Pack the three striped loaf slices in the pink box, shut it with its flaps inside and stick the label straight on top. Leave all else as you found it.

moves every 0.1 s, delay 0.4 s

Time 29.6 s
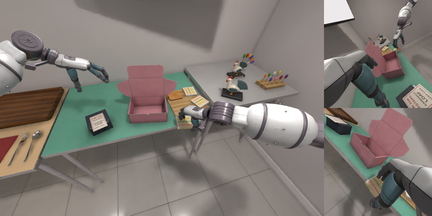C546 R539648358493599513450485585074t522510653i530604655m506605655e657579276 L413596383517598506408518465119t521514652i530370654m506370654e348564269 E492546

R501517493524510506500e492537475
R501518493525509506500e488540474
R500519493526509507500e483545473
R500518493523509506500
R500514495518507504500
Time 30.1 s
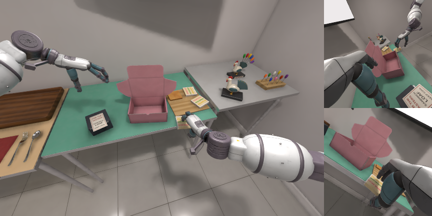C546 R539653355489587548476450583072t522511653i530604655m506604655e657593264 L413595383516598506408518465119t521514652i530370654m506370654e348563269 E492546

R500508498511504502500
R501505499505502501500
hold
hold
R500501500
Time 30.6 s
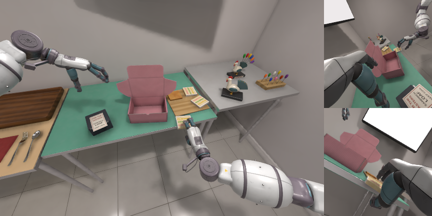C546 R539659354490562578493422562072t522511653i530604655m506604655e650612252 L413595383516598506408518465119t521514652i530370654m506370654e348564269 E492546

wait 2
R500500504t500502500i500497500m500497500
R500500508t500506500i500493500m500493500
R499500514t500509500i500491500m500490500
R498501518501501500500t500511500i500490500m500489500
R498501521t500510500i500489500m500489500
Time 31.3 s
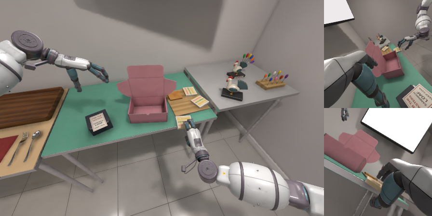C546 R539660354491561579494420560072t522511653i530604655m506604655e648614251 L413596383516598506408518465119t521514652i530370654m506370654e348564269 E492546

R498501520t500510500i500489500m500490500e493504511
R499500517t500510500i500489500m500490500
R499500511t500510500i500489500m500490500
R499500505500500499500t500511500
R499499502t500510500i500494500m500494500
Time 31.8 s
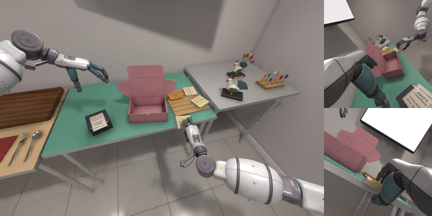C546 R539661361491560580494420560047t522523654i530590655m506590655e646617254 L413596383516598506408517465119t521514652i530370654m506370654e348564269 E492546

R500499500t500504500i500496500m500495500
R500498500t500501499i500498499m500499499
R500499500t500503499i500497499m500498499
R500498501i500497499
R500498501
